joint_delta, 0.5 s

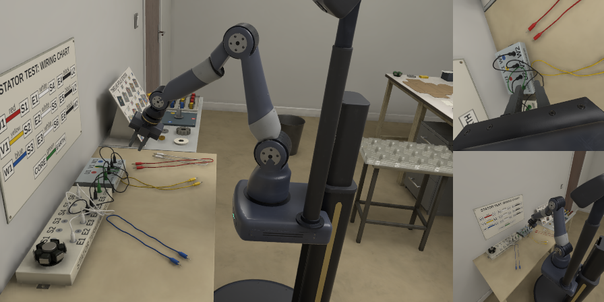R joints 15 27 98 -5 27 80, 539 -140 164, 43 -16 -89, -90 -2 -44, 25. Torso joints 508. Base. Camera 274 1225 794, -4 -91 -42, -100 2 7

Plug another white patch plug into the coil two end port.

R694499514867519401500 B500500500
